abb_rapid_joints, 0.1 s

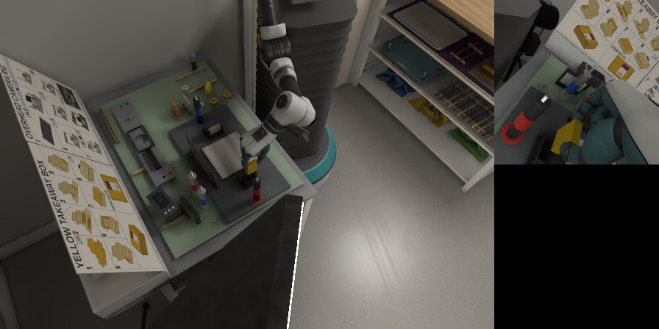R joints 28 -3 72 -47 -83 70, 551 -330 954, 6 -17 -98, 33 -93 18, 18, tips 15 23 124, 15 68 125, 7 46 62, -10 42 56, -22 42 51. Torso joints 448. Base. Camera 1152 -463 1948, -52 10 -85, 21 98 -1
MoveAbsJ [28.1,-2.8,71.9,-47.1,-83.2,69.7], vmax, fine, tool0;
g_MoveTo 18.3;
Set_thumb [15.4,23.3,124.3];
Set_index [15.4,67.8,125.2];
Set_middle [6.6,45.6,62.4];
Set_ring [-10.0,42.3,56.2];
Set_little [-21.9,41.9,51.2];
Set_torso [447.5];
Set_base [0.0,0.0,0.0];

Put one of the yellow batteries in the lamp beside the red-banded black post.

MoveAbsJ [28.2,-2.6,70.7,-46.7,-82.5,70.5], vmax, fine, tool0;
g_MoveTo 3.0;
Set_thumb [17.4,45.3,118.3];
Set_index [18.3,47.0,118.9];
Set_middle [6.6,45.6,62.3];
Set_ring [-10.5,41.8,56.6];
Set_little [-21.5,41.9,51.3];
